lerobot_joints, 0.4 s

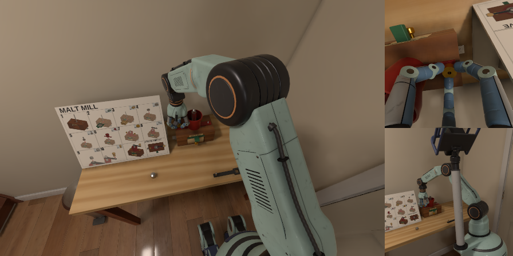R joints -18 32 81 -4 57 -30, 528 173 905, 0 0 -100, 65 76 0, 19, tips 0 -17 144, 16 9 145, -14 8 144. Torso joints 215. Base. Camera 51 196 1458, 62 -12 -77, -19 -98 0
{"j1.pos": -17.9, "j2.pos": 32.3, "j3.pos": 80.8, "j4.pos": -4.1, "j5.pos": 57.2, "j6.pos": -29.9, "grip.pos": 13, "thumb_x.pos": 0.0, "thumb_y.pos": -17.4, "thumb_z.pos": 144.4, "index_x.pos": 16.2, "index_y.pos": 8.7, "index_z.pos": 144.5, "middle_x.pos": -14.2, "middle_y.pos": 7.9, "middle_z.pos": 143.7, "t1.pos": 214.8, "forward.pos": 0.0, "left.pos": 0.0, "turn_left.pos": 0.0}

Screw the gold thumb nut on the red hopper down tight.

{"j1.pos": -17.9, "j2.pos": 32.4, "j3.pos": 80.8, "j4.pos": -4.1, "j5.pos": 57.2, "j6.pos": -14.5, "grip.pos": 2, "thumb_x.pos": 0.0, "thumb_y.pos": -4.3, "thumb_z.pos": 138.3, "index_x.pos": -5.4, "index_y.pos": -1.7, "index_z.pos": 132.7, "middle_x.pos": 4.0, "middle_y.pos": -2.5, "middle_z.pos": 133.9, "t1.pos": 214.8, "forward.pos": 0.0, "left.pos": 0.0, "turn_left.pos": 0.0}
